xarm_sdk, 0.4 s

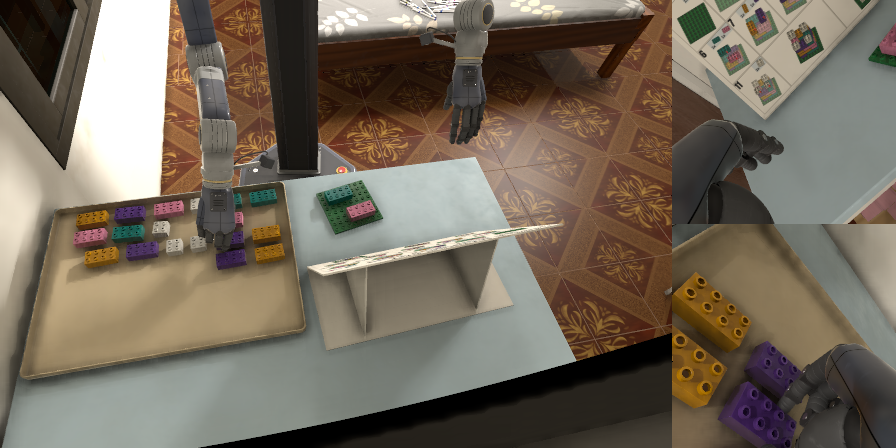R 574 -134 27, 2 -21 -98, 99 13 -1, 16, tips 15 25 125, 15 69 125, 6 44 74, -10 40 66, -21 39 59. L 303 411 132, 0 0 -100, -100 0 0, 96, tips 15 12 123, 21 -106 124, 4 -106 125, -12 -107 122, -28 -104 102. Base. Camera 1063 81 836, -55 4 -84, 2 100 4
right.set_servo_cartesian([574.1, -133.8, 27.0, -179.6, 12.2, 97.6])
right.set_gripper_position(142)
right.move_thumb(15.2, 25.5, 124.6)
right.move_index(15.2, 69.3, 125.4)
right.move_middle(6.4, 43.9, 74.0)
right.move_ring(-9.6, 39.9, 66.0)
right.move_little(-21.5, 38.9, 59.3)
left.set_servo_cartesian([303.2, 410.9, 132.1, 179.8, 0.1, -89.9])
left.set_gripper_position(850)
left.move_thumb(15.0, 12.2, 123.0)
left.move_index(21.1, -106.0, 124.1)
left.move_middle(3.8, -106.3, 125.3)
left.move_ring(-12.5, -106.9, 121.5)
left.move_little(-28.1, -104.4, 102.2)
base.move(0.0, 0.0, 0.0)

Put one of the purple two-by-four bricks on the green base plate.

right.set_servo_cartesian([574.4, -133.8, 29.3, -179.6, 12.2, 97.6])
right.set_gripper_position(0)
right.move_thumb(18.2, 58.4, 111.3)
right.move_index(20.0, 36.1, 111.8)
right.move_middle(6.5, 43.9, 69.4)
right.move_ring(-9.6, 40.5, 61.4)
right.move_little(-20.5, 40.0, 54.7)
left.set_servo_cartesian([303.3, 410.9, 132.0, 179.8, 0.2, -89.9])
left.move_thumb(15.0, 12.0, 123.1)
left.move_index(21.1, -105.7, 124.2)
left.move_middle(3.8, -106.2, 125.4)
left.move_ring(-12.6, -106.9, 121.5)
base.move(0.1, 0.1, 0.0)
